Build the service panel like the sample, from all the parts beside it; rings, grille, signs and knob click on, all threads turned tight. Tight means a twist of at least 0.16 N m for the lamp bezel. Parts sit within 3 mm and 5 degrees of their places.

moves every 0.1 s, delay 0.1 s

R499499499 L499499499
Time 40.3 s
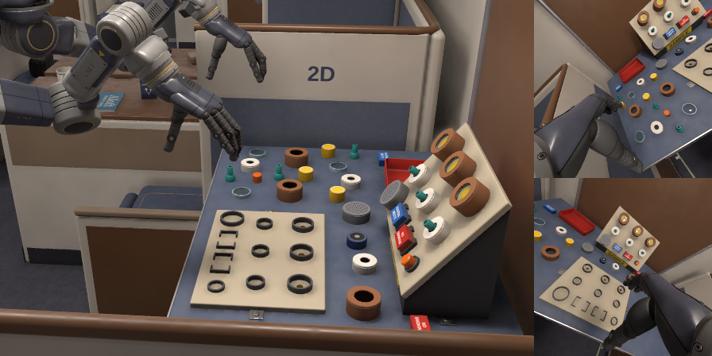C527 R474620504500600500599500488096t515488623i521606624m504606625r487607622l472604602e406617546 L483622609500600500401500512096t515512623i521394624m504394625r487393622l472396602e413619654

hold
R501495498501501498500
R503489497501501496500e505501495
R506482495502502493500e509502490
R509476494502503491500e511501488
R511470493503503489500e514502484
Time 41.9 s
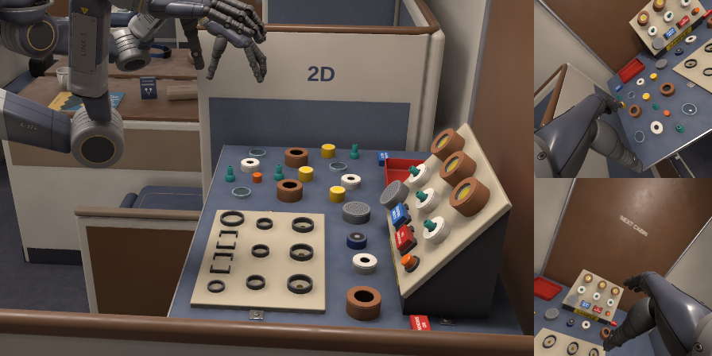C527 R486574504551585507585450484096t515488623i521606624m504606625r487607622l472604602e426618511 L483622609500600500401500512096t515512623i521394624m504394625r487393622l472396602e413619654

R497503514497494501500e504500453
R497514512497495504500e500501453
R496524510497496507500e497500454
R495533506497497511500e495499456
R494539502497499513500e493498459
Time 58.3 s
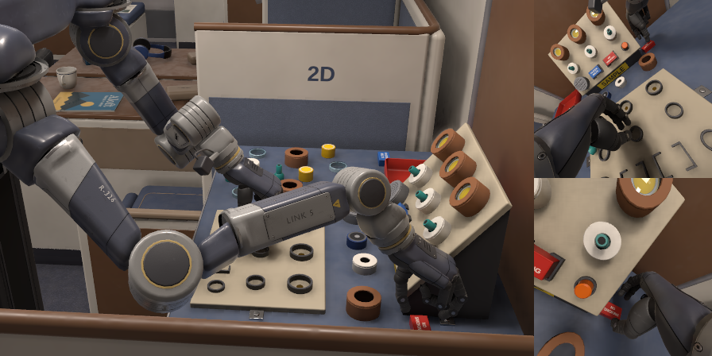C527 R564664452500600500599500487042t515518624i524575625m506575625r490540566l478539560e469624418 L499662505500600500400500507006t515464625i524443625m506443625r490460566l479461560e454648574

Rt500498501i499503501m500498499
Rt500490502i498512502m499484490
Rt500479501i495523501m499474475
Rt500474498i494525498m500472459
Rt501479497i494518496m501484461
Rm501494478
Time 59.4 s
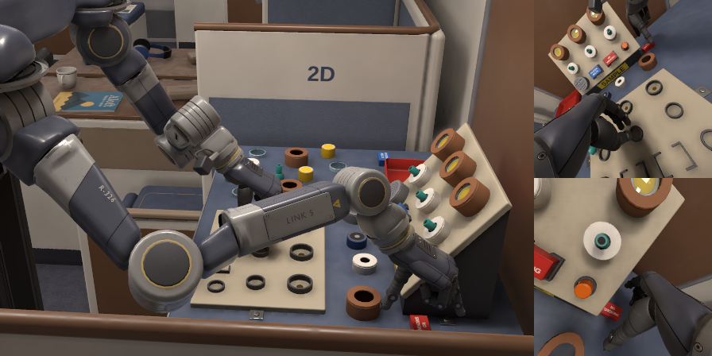C527 R564664452500600500599500487071t515488623i516603625m506544575r490540566l478539560e469624418 L499662505500600500400500507006t515464625i524443625m506442625r490460566l479461560e454648574

R487480501501500500500t500514501i499489500 L506500523t500522500i500478500m500478500e489500516
R470482503502499500500t500510500 L509500534t500524500i500476500m500476500
R454489503503498501500i500493499 L512499543i500484500
R446495504505496501500i500489500 L513499548
R444498506508494501500t500502498i501488500e462524487 L514500550501500501500e476495526
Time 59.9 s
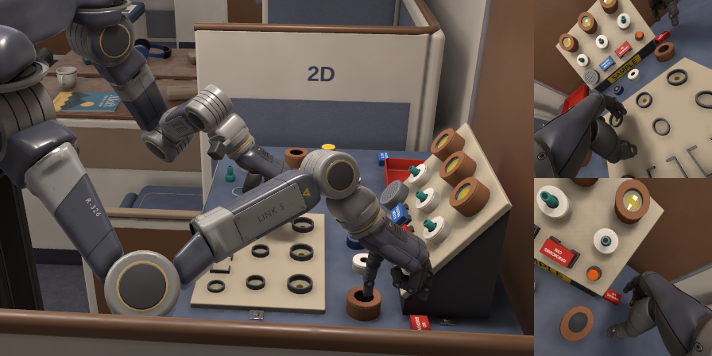C527 R550657453500600504599500489046t515504625i515587625m506544575r490540566l478539560e462628413 L504662522500600499400500507062t515491625i524414625m506414625r490460566l479461560e445649583

R445500511509494501500t500509499i500488500e461523492 L514500550e479492525
R448501517509494502500t500511500i500495500e464523499 L515499551e479492522
R451501525509493502500t500512500i500495500e468522506 L515499551e481492520
R455500532509492502500t500506500i500499500e473520510 L515500551e484491518
R461500539510492502500t500507499i501489498m500500499r500500499l501500499e480517514 L515500550e487490517
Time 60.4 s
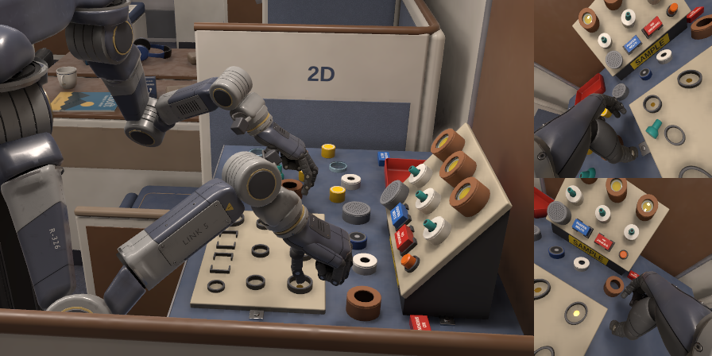C527 R521657463498598520600502501029t515516624i515574625m506544574r490540566l478539560e441642411 L513662550499600500400499507065t515493625i524414625m506413625r490460566l479461560e433645595

R468501545510493502500t500499500i500498500m501500500r500500501l501500500e487514515 L515499550e490489516
R475501549510493501500t500503500e494510515 L515499550e493489515
R481501551510492501500t501514498i501489498m500500499r500500499l500500499 L515500549e495489514
R487500552511493501500t500501500i500501500m499500500r500501500l500499500 L514500547e497489513
R491500553510493501500t500500501r500501500 L511499540e499490511
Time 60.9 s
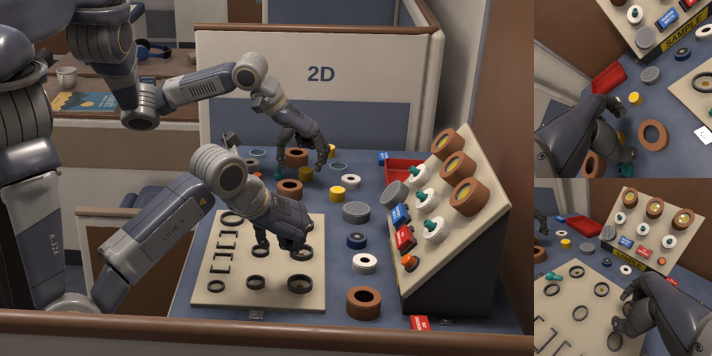C527 R507657489492593537599503515015t515525623i516565624m507543574r490540566l479539559e435649419 L521662577499600500400499507065t515493625i524414625m506413625r490460566l479461560e427639604

R494500553510493501500t500495501i499508501m500500501r500500501 L508499529e501492508
R498500553509494501500 L505501518
R501500553509494501500l500501500 L502504508
R503500553508495500500 L499505501
R503500551507496500500e527491519
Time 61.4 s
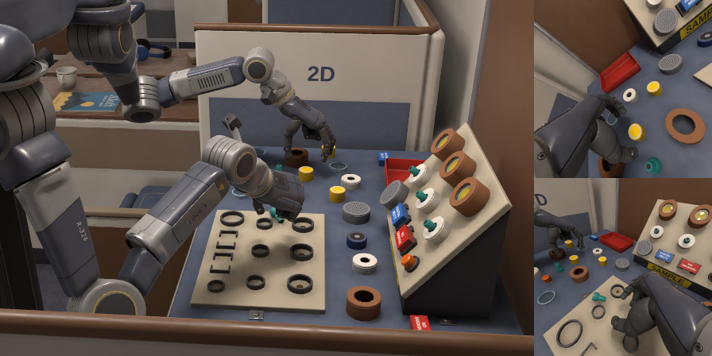C527 R506657520484585551596502528021t515521624i515572625m506543574r490540566l479539560e445648427 L525663589499600500400499507065t515493625i524414625m506413625r490460566l479461560e427636608

R503501544505498500500e524491518 L499500499
R503505529
R501508514501500499500
R500508504
R499507499
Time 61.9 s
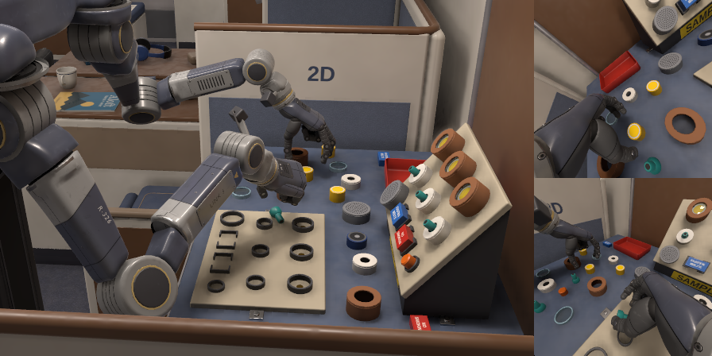C527 R507660537482582555595500531021t515521624i515572625m506543574r490540566l479539560e455645435 L525664589500600500400500507065t515493625i524414625m506413625r490460566l479461560e427636607

R500504498
R500501499
hold
hold
R500506500501496501500t500503500i500498500
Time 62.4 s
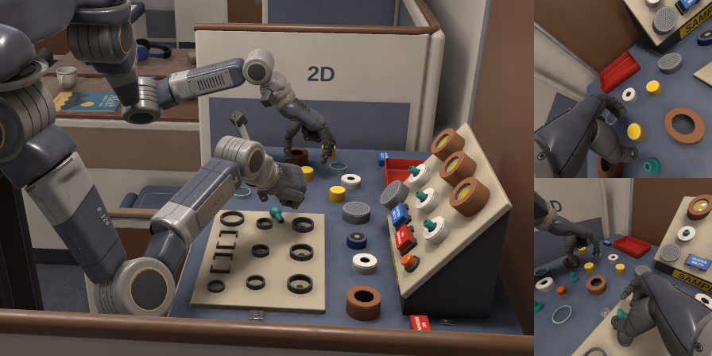C527 R507661537482582555595500531021t515521624i515572625m506543574r490540566l479539560e454645436 L525664589500600500400500507065t515493625i524414625m506413625r490460566l479461560e427636607

R500513500503492501500t500512498i501489498m500500498r500500498l500500498
R501515499503493500500t500505499i500495499m500500499r500500499l500500499
R500515499501496500500t500498500i500501500m500500501l500499500
R499512499m500500501r500500501l500500501
R498508500m500500501
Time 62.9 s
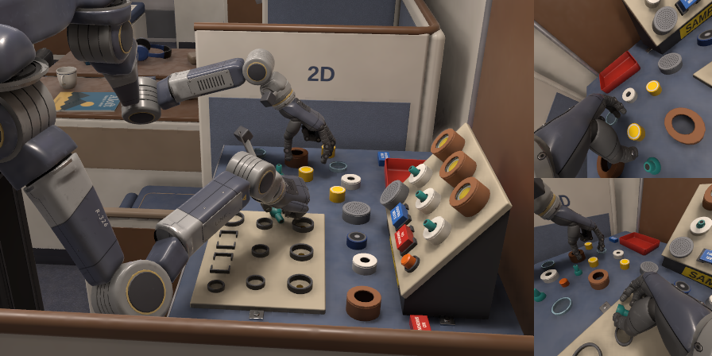C527 R507668538476580555592500540015t515526624i516568625m506543574r490540565l478539559e453646434 L525664589500600500400500507065t515493625i524414625m506413625r490460566l479461560e427636607

R499505499
R499503499
hold
R499500499
hold
Rt499500501
Rt499503500i499498500
Rt499504500i500492500
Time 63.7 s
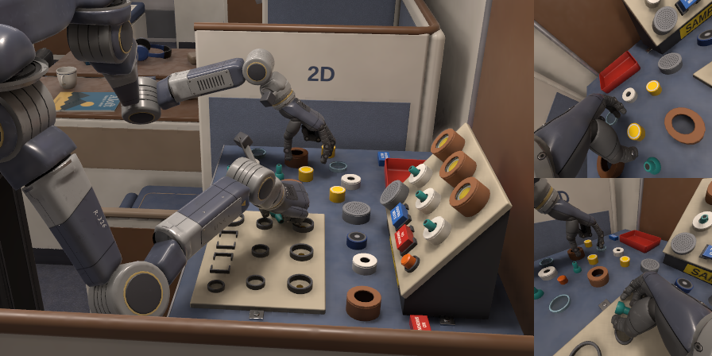C527 R507671538476580555592500540019t516523624i516570625m506543574r490540566l478539560e452646435 L525664589500600500400500507065t515493625i524414625m506413625r490460566l479461560e427636607

Rt499505500
R499499499501500500500t500504500i500496500
Rt500504500
Rt501505499i501495499m500500499r500500499
Rt501510497i502488497m500500497r500500497l501500497
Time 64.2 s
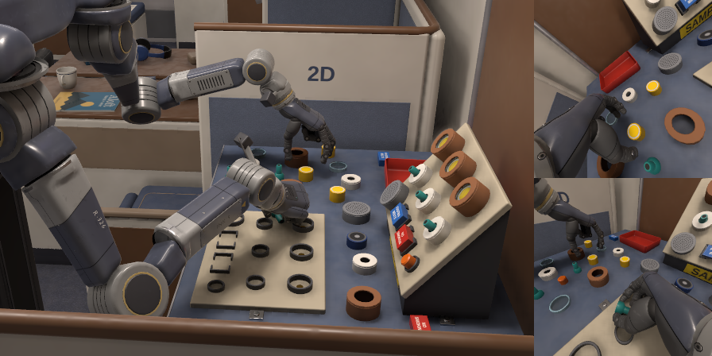C527 R507671538476580555592500540011t515528625i515565625m506543574r490540566l478539560e452647435 L525664589500600500400500507065t515493625i524414625m506413625r490460566l479461560e427636607

Rt502515495i503483494
Rt501515495m500500497r500500497
Rt501517495i502484495m500500497r500500497l501500498
Rm500500497r500500497l501500498
Rt502517495m500500497r500500497l500500498
